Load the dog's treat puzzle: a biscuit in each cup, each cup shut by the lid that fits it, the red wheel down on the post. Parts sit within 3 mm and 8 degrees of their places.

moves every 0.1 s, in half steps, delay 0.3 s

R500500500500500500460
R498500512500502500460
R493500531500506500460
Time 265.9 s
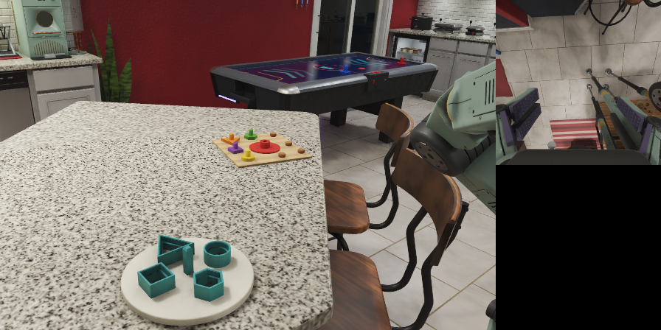C522 R570565325500600500583500556120e581545405

R488502556500510500460
R482502580500512500460e545514560
R478502597500514500460e568506570
R478502603500518500460e579502570
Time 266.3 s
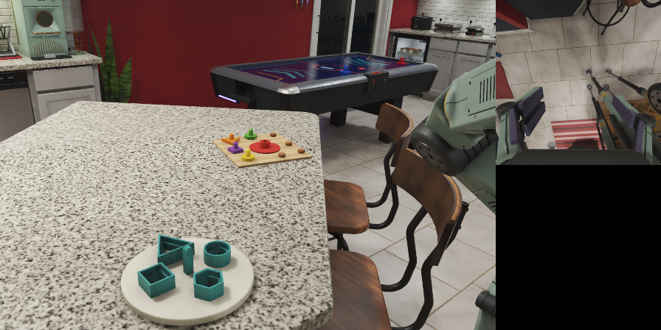C522 R568565331500600500585500552101e583548409

R481502604500518500460e582500560
R480502607502518499460e585498552
R484502607502518499500e584498544
R490502605502516499500e581500537
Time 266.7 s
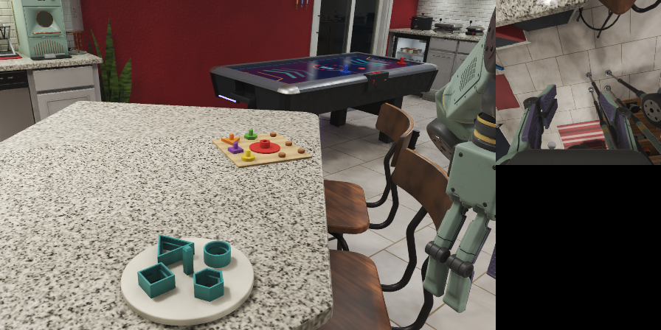C522 R564566353500600499591500542064e599549424

R496502605501516502500e582500532
R500502605501518502500e581500526
R505502606502518499500e578498519
R512504607502518499500e576498513
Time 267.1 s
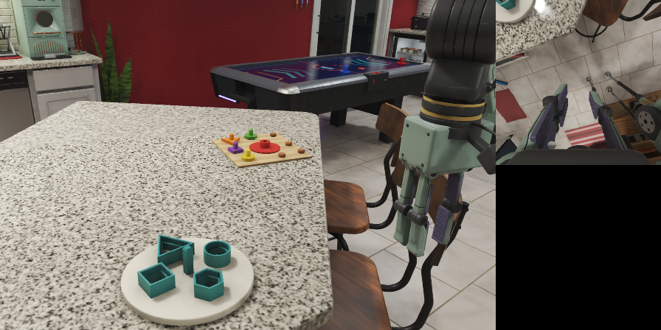C522 R561567376500600499595500530034e617549433

R518502605503518501500e575500511
R524502605503518501500e574500507
R529502600502516499500e572498502
R533502601502516499500e570498498
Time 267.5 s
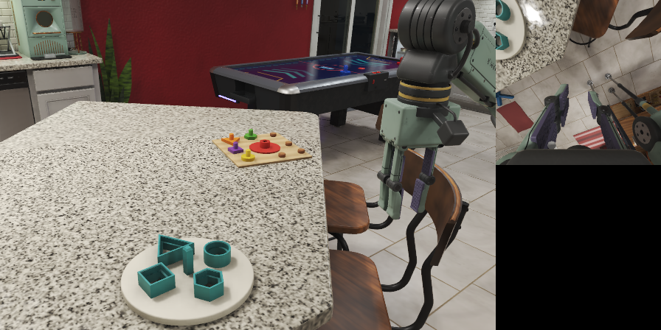C522 R563567399500600499599500516034e634550437

R539502599502518499500e567500495
R544502595500518500500e564500492
R550502594500518500500e563500490
R553502591502516499500e558500490
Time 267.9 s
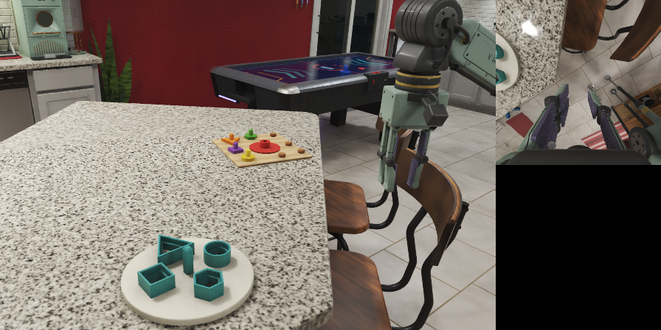C522 R571568421500600500600500504034e649550437

R557504589502516499500e555500487
R560504588502518499500e552500486
R560502588502518499500e545500484
R560502586502518499500e537498485
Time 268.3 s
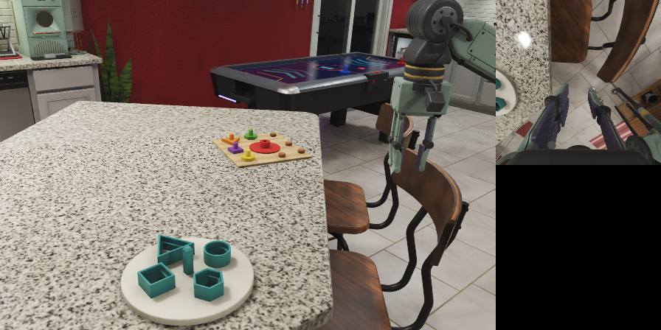C522 R581568439500600499600500493034e659550435

R560504586502518499500e532500488
R560502586502516499500e524500490
R559502584502516499500e517500493
R555502579502516499500e509500496
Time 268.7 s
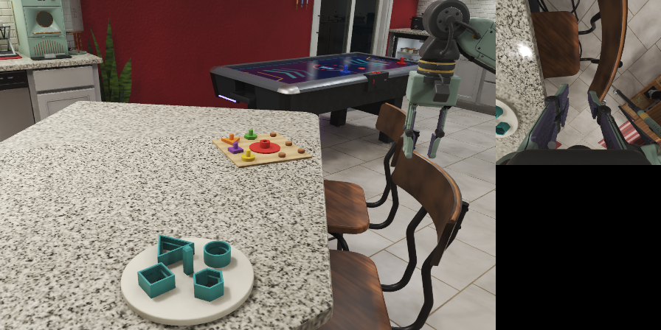C522 R596569461500600499597500477034e670550432

R549502569502514499500e505498496
R534502549502510499500e501498497
R517502528e500498500
R504500511
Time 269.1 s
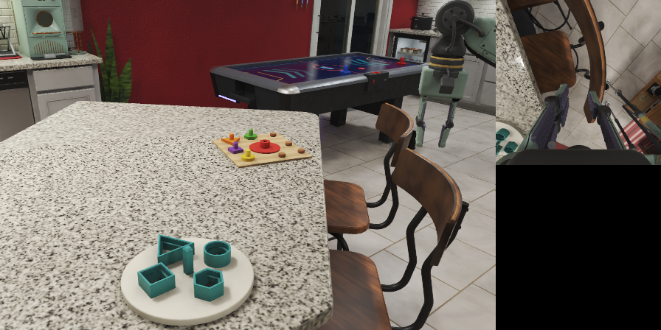C522 R606569476500600499595500467034e672550431

hold
R497500499500500500500
hold
hold
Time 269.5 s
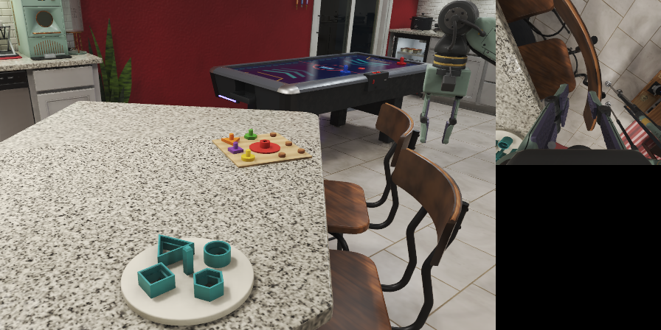C522 R610570481500600500593500464034e672550431

R500500500 B502498500
B505495500
B507492501
B509490501
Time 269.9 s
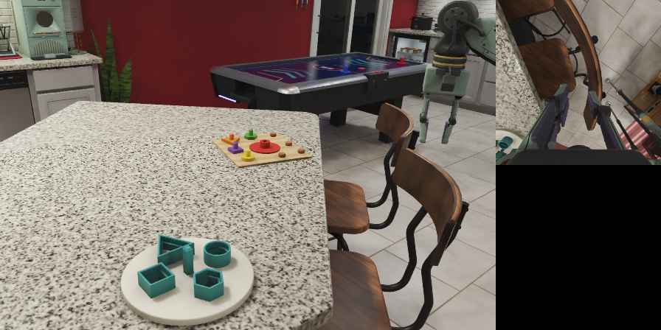C522 R610569481500600500593500464034e672550431

B511487501
B513485500
B515483501
B518481501
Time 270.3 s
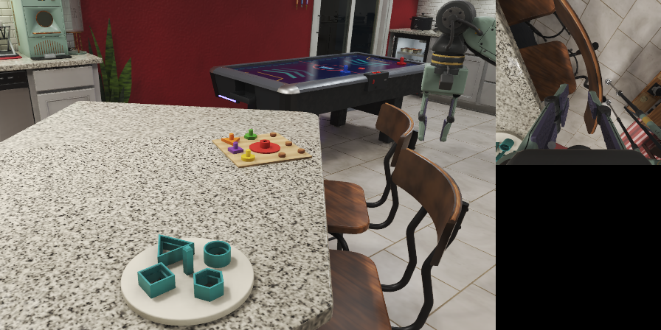C522 R611569487500600500593500465034e674550437

B519479501
B521476501
B523474502
B525472502
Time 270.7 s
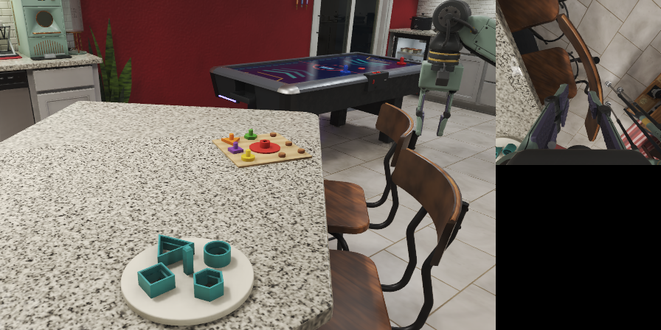C522 R613569497500600500594500465034e676550448

B526471501
B528468501
B531466502
B531466502
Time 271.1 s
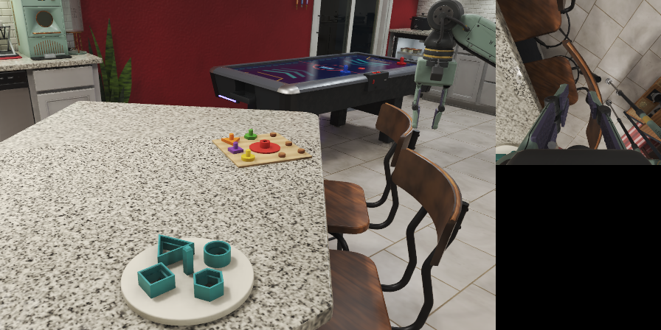C522 R616570512500600500594500465034e679550463

B533464502
B534462502
B535461502
B536460502
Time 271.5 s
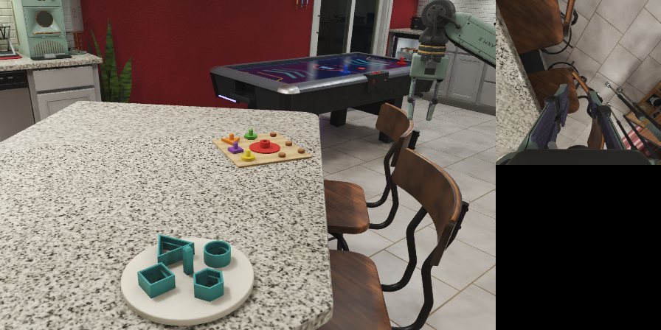C522 R620569532500600500594500466034e683550483

B537459503
B538457503
B539456502
B540455502
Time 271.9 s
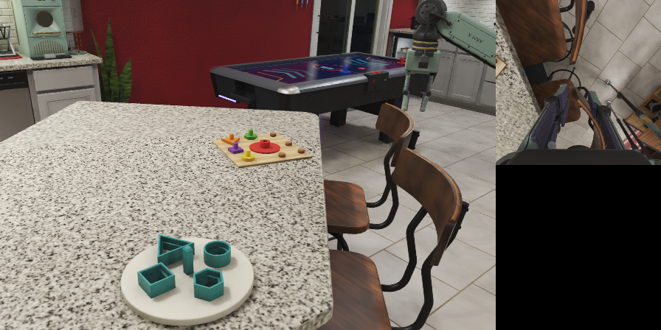C522 R624569554500600500594500466034e688550506

B540456503
B540456503
B541455502
B541454502
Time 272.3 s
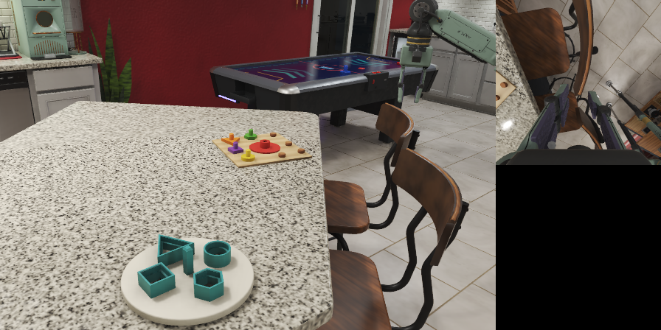C522 R629570580500600500594500467034e693550531

B541454503
B542453503
B542454503
B542454502
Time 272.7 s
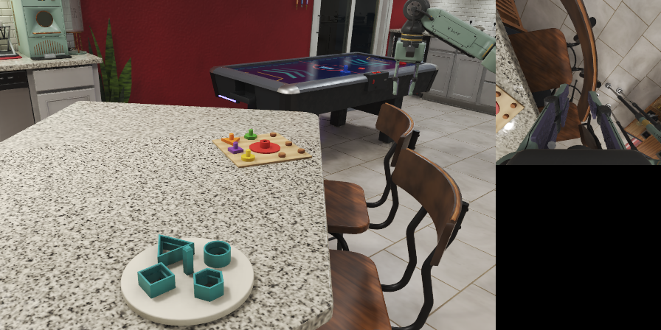C522 R633569605500600500595500468034e697550557

B541455502
B540454502
B539456503
B539456503
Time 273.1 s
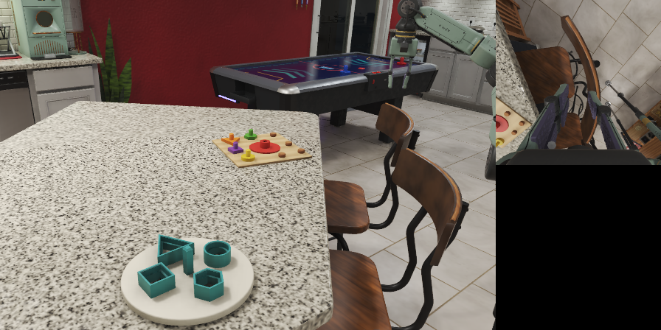C522 R637569631500600500595500469034e702550583

B538457502
B537459502
B536461502
B535462502
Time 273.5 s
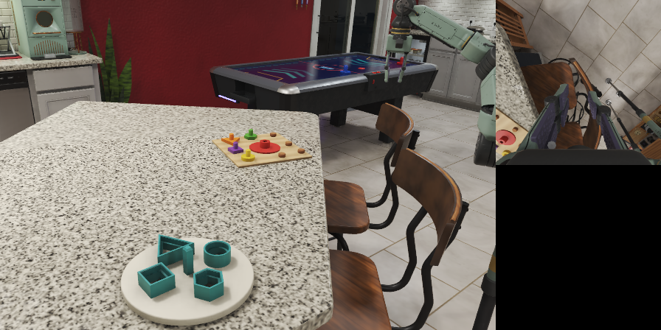C522 R641570652500600500595500469034e705550602

B533463502
B532464502
B531465502
B529467502
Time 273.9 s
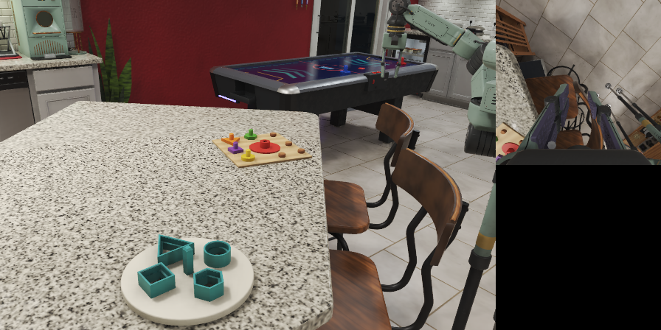C522 R644570674500600500595500470034e709550625

B527470502
B526471502
B524473502
B522475501
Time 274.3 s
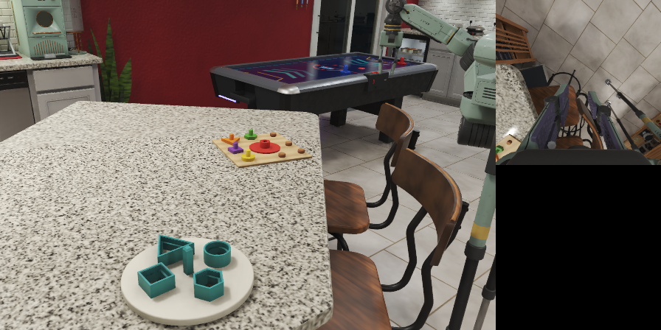C522 R647570693500600500595500470034e712550645

B520478501
B519480501
B516482501
B514484501
